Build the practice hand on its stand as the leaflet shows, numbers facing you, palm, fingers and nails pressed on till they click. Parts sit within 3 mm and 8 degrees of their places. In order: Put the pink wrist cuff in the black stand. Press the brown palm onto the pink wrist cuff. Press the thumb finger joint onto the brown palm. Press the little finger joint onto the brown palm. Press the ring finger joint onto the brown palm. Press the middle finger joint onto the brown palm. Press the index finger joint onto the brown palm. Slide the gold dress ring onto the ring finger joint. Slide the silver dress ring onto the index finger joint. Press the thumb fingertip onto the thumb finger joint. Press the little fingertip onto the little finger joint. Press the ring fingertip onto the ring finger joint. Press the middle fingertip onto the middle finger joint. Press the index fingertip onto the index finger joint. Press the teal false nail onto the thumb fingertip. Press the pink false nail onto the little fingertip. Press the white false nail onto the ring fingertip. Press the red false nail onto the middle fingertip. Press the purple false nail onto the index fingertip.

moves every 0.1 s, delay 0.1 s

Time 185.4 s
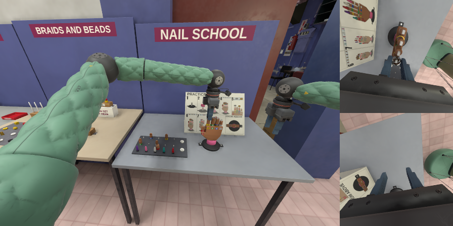C526 R629592380500600500489500401053e679539264 L556588402500600500491500400023e433518378

L498502500
hold
hold
L499507499
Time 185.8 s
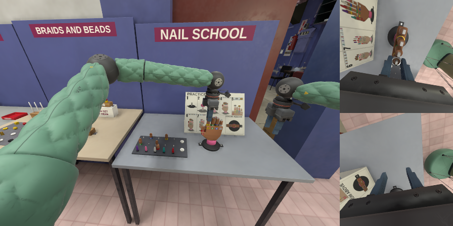C526 R629592380500600500489500401053e679539264 L556589402500600500491500400023e433519378

L499515499
L499519499e503508503
L499517500
L499513500
